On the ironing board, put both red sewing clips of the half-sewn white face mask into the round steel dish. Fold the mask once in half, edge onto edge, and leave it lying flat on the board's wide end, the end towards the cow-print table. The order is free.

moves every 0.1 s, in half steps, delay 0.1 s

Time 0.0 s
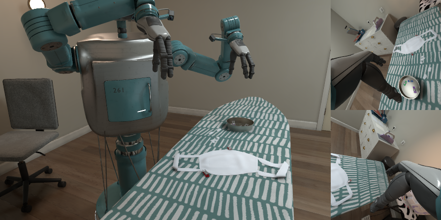C518 R495519394500600500530500405096t515488623i521606624m504606625e418491407 L574536477500600500470500595096t515512623i521394624m504394625e573542546

hold
Lm500502500
Li498500500m500519499
Li496500500m500544485
Li495500500m501555462
Lm502541456
Li498500500
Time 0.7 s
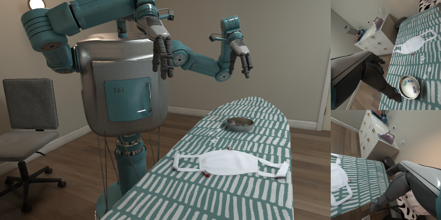C518 R495519394500600500530500405096t515488623i521606624m504606625e418491407 L574536477500600500470500595076t515512623i517395624m505447600e573542546

Lm501504487
Lm501501493
Lm500500495
Rt507504501i500503499m500501500
Rt537527501i501509496m500509499
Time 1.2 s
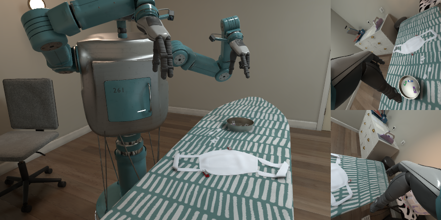C518 R495519394500600500530500405096t515488623i521606624m504606625e418491407 L574536477500600500470500595072t515512623i516395624m506456575e573542546

Rt558557487i503525486m500522495
Rt550582467i505530479m500539482
Rt510588453i504528478m500535479
Rt486562464i503516484
Rt480532481i501505495
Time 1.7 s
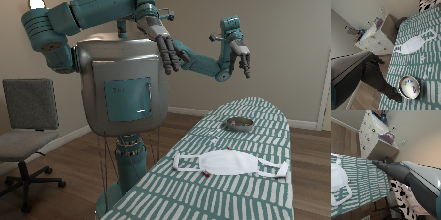C518 R495519394500600500530500405045t576582587i526638604m504647607e418491407 L574536477500600500470500595072t515512623i516394624m506456574e573542546

Rt487510495i501502498m501500501
Rt494498505i501493507m500476516
Rt491490512i502482514m501419517
Rt485483516i503481514m501394476
Rt478482512i501477513m501419445
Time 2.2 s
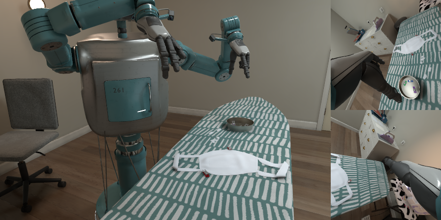C518 R495519394500600500530500405002t554594586i528628612m505596626e418491407 L574536477500600500470500595072t515512623i516394624m506456574e573542546

Rt482487507m501468448
Rt489494502
Rt497497501m500500493
Rt499498500m500501495
hold
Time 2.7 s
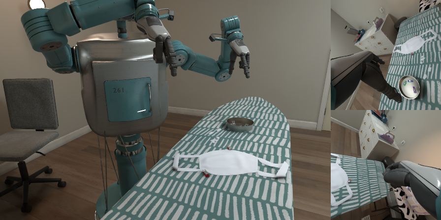C518 R495519394500600500530500405000t533580595i528610621m506539567e418491407 L574536477500600500470500595072t515512623i516394624m506456574e573542546

Le503510488
Le504516477
R502506501 L501504494t500497501i500502501e503518479
R513538510497494498500e497502498 L503528464493496496500t500492501i500508501e493522491
R523576521495488497500e499514495 L505554433487492495500t500489501i500511501
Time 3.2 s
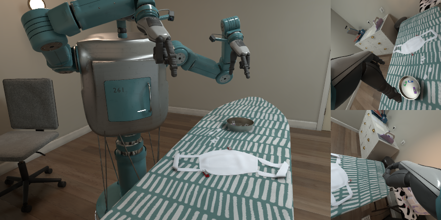C518 R496520395500600500530500405000t532578595i528610621m506540564e418491407 L574537476500600499470501595070t515511623i516396624m506456574e574544543

R528594524493484496500e502536489 L506568417483490494500t500489500i500512500
R529594525493484496500 L508570414483488494500t500490497i499513491
R528592526493484496500 L505568414482488491500t500489492i500514485
R528594526493484496500 L502564415482490491500t500487483i500512484
R529594525493486496500 L497560419481490493500t500490485i501510490
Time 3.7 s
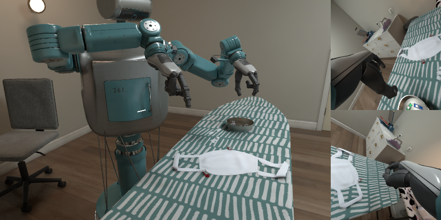C518 R504544401504600493543492410000t532578595i528610621m506540564e420500405 L576554453507599486461516591039t516492619i515420614m506456574e571549543

R529592525493486496500 L493554423483488494500t500490490i501510497
R528588524493486496500 L488546427489482496500t501489496i501510499
R524584522493486496500 L486540431496478500500t502490499i501505500
R523578521496486495500 L485534440499474502500t501492500i500503500
R521572520496488495500 L487528448501472503500t500498499i501506498m500500499
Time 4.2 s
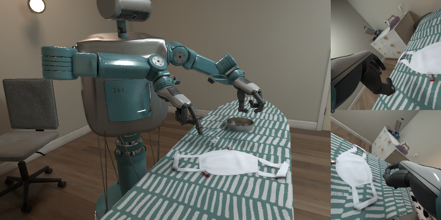C518 R511568407508599488554485417000t532578595i528610621m506540564e425512406 L574567434513597479448524582016t517475606i517432608m506456574e577546533

R522568518495490497500e514560508 L485522451502470504500t499504500i500503500m501500500
R524572519495488497500e508588514 L478522447503468507500t500499500m500500501
R524576519495488497500e502602520 L471524440505466508500m500500501
R515556514495490497500e499578518 L463522438506464506500t501496500
R508528507e497544510 L458520442506464506500t501495498i501506498m500500499
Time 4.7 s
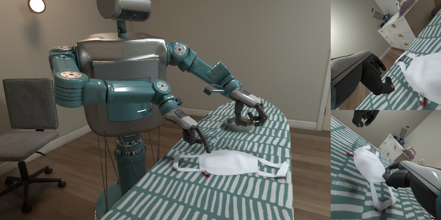C518 R517587412513598485562480424000t532578595i528610621m506540564e428531409 L568574419513598487425519563012t517473607i517435608m506457575e574557506

R502508501e497518505 L464516455505472503500t500499500i500499500m500500499
L472512469503480502500i500499500m500499500
L477508477501484503500m500500501
L469506470500488504500e513460454
L469510470501484503500e550402448
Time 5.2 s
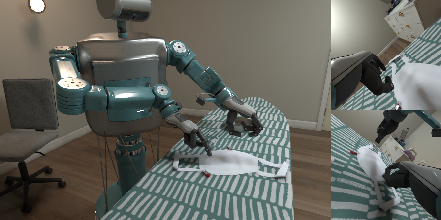C518 R518589412513598484563479425000t532578595i528610621m506540564e428537411 L559577409512599493412514546010t517471607i518435607m506456574e562564485

L465518469503472507500e539380428
L450522463503464511500e500394411
L435522456503462511500e466418405
L428522457501460510500e442442409
L425520457501462510500e428462417
